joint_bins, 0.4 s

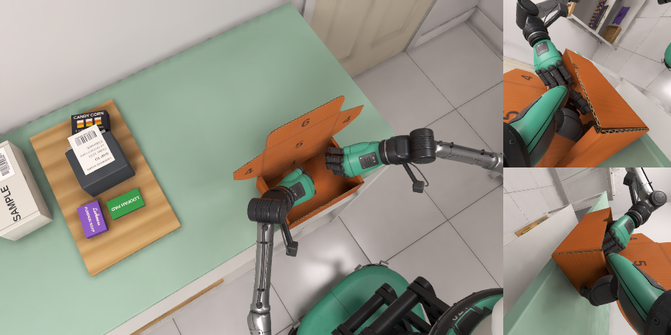R joints 42 47 -38 118 57 -58 -44, 526 -104 33, 58 -4 -81, 13 99 5, 6, tips 15 37 124, 21 58 124, 4 58 125, -13 60 121, -28 61 109. L joints 58 32 -47 93 82 -72 -67, 538 39 17, 33 -12 -94, 23 97 -4, 18, tips 14 -31 123, 20 -63 124, 4 -67 125, -13 -68 122, -27 -70 109. Torso joints 229. Base. Camera 393 317 962, 26 -24 -94, -63 -78 2

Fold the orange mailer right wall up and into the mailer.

129 127 127 128 127 127 129 0 127 129 128 128 127 128 128 128 128 128 128 128 128 128 128 128 129 128 128 129 128 127 66 128 128 128 128 128 128 128 128 128 128 128 128 128 128 128 128 129 148 121
